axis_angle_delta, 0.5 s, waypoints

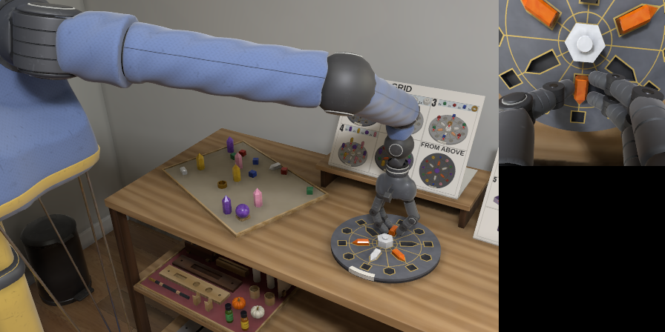R 770 -617 38, -1 -1 -100, -14 99 0, 17, tips 0 -21 176, 15 18 178, -15 18 178. Base. Camera -411 -1238 981, 62 62 -48, 68 -73 -7

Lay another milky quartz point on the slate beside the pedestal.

position: 0.0 0.0 0.0; gripper: 2.7; thumb: 0.0 -0.4 0.0; index: 0.0 0.6 0.0; middle: 0.0 0.6 0.0
base: 0.0 0.0 0.0
